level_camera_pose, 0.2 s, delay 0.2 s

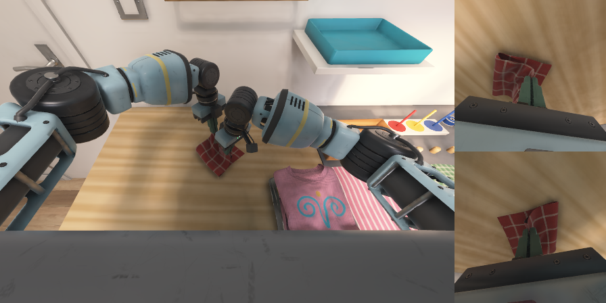R 2 469 334, -16 99 5, -70 -8 -71, 2. L -51 456 424, 8 99 -10, 70 2 71, 2. Base. Head 0 55. Camera 533, 0 82 57, 100 0 0
R500617333484599505430492429002 L487614356508599490570502571002 B500500500 E500500

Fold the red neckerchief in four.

R503625335482598504430490429000 L490625360506599491570503571000
